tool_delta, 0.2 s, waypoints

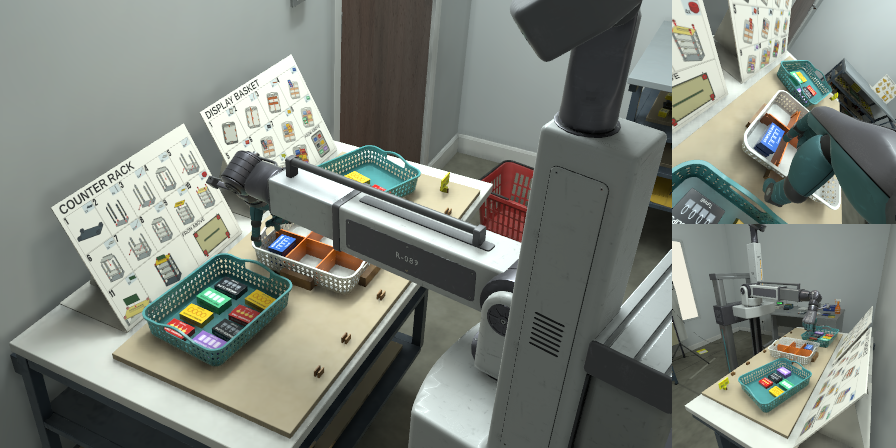R -138 1009 1447, -3 100 -6, 49 7 87, 36, tips 15 9 122, 15 86 122, 6 35 83, -8 30 74, -17 31 65. Base. Camera 1139, 1 56 83, 100 -1 0

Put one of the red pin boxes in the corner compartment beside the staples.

R493450505503499497499t500500500i500500500m500501504r500501503l499501504 B500501500
